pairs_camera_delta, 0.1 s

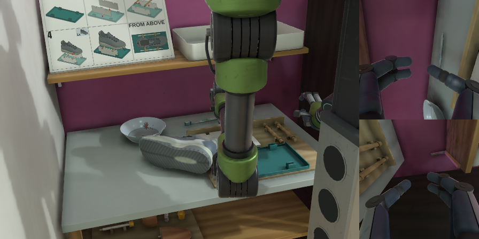R 431 -49 1329, -9 -32 94, 3 -95 -32, 30, tips 0 -24 145, 12 23 146, -12 23 146. L 145 -63 1442, -2 -18 98, 8 98 18, 25, tips 0 22 130, 12 -20 130, -12 -20 130. Base. Camera 1458, -5 -90 -42

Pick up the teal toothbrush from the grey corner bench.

R: position x=-12 y=-5 z=-12 rotation rx=+6.0 ry=-1.8 rz=-4.9 grip=+1 thumb thumb_x=+0 thumb_y=+1 thumb_z=+0 index index_x=+0 index_y=+0 index_z=+0 middle middle_x=+0 middle_y=+0 middle_z=+0 | L: position x=-7 y=-7 z=+30 rotation rx=+7.8 ry=+6.9 rz=+23.0 grip=+1 index index_x=+0 index_y=+0 index_z=+0 middle middle_x=+0 middle_y=+0 middle_z=+0 | base forward=+0 left=+0 turn_left=+0.0
